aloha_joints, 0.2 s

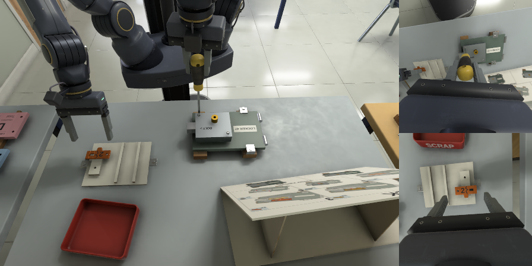R joints 43 15 37 120 119 -33 49, 449 -323 82, 40 -10 -91, -26 -97 0, 88. L joints -35 36 4 72 -17 87 14, 451 -14 238, -3 1 -100, 46 89 0, 33. Torso joints 421. Base. Camera 870 -126 582, -56 15 -82, 28 96 -2
[-0.605, 0.624, 0.063, 1.258, -0.301, 1.517, 0.245, 0.30, 0.758, 0.263, 0.642, 2.086, 2.078, -0.578, 0.860, 0.80, 0.421, 0.000, 0.000, 0.000]

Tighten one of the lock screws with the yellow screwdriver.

[-0.663, 0.616, -0.047, 1.265, -0.231, 1.497, 0.727, 0.21, 0.758, 0.263, 0.642, 2.087, 2.078, -0.578, 0.860, 0.80, 0.422, 0.000, 0.000, 0.000]
